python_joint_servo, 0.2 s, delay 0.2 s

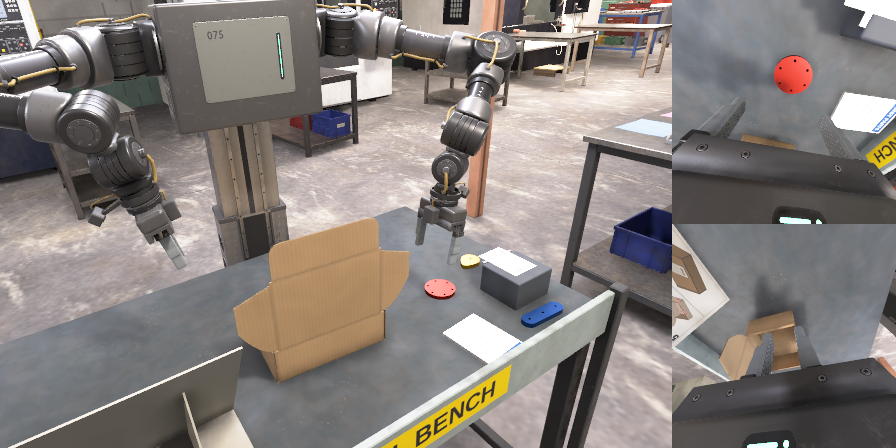R joints 87 52 -104 130 -64 -8 73, 387 -247 253, 0 26 -97, -100 -1 0, 30. L joints 76 52 -114 106 -51 -13 57, 421 325 121, 1 -15 -99, 99 12 -1, 102. Torso joints 915. Base. Camera 1191 -257 680, -82 35 -45, 41 91 -5
right.servo_j([1.513, 0.911, -1.808, 2.264, -1.114, -0.141, 1.282])
right.gripper.move(0.030)
left.servo_j([1.323, 0.900, -1.986, 1.858, -0.889, -0.222, 0.988])
left.gripper.move(0.102)
torso.move(0.915)
base.move(0.000, 0.000, 0.000)

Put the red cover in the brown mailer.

right.servo_j([1.512, 0.912, -1.808, 2.267, -1.114, -0.142, 1.281])
left.servo_j([1.211, 0.891, -2.001, 1.690, -0.760, -0.176, 0.726])
